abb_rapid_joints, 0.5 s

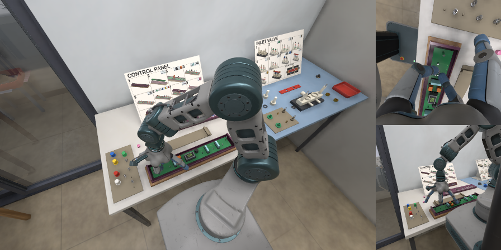R joints 62 -116 19 121 0 40 86, 330 123 86, 0 1 -100, 85 -52 0, 5, tips 0 -12 157, 107 0 150, 0 12 157, -108 0 150. Torso joints 595. Base. Head -23 52. Camera 9 133 759, 56 -24 -79, -39 -92 0
MoveAbsJ [62.1,-116.4,18.6,121.2,-0.3,39.8,85.7], vmax, fine, tool0;
g_MoveTo 5.0;
Set_thumb [0.0,-11.9,157.3];
Set_index [107.3,0.0,150.4];
Set_middle [0.0,12.1,157.1];
Set_ring [-108.0,0.0,150.5];
Set_torso [594.5];
Set_base [0.0,0.0,0.0];
Set_head [-22.7,52.4];

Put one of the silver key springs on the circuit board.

MoveAbsJ [61.8,-116.3,20.4,121.7,-0.1,37.8,86.0], vmax, fine, tool0;
g_MoveTo 0.0;
Set_thumb [0.0,-8.4,155.1];
Set_index [106.9,0.0,150.6];
Set_middle [0.0,6.1,153.7];
Set_ring [-107.8,0.0,150.6];
Set_base [-0.1,0.0,0.0];
Set_head [-22.6,52.4];
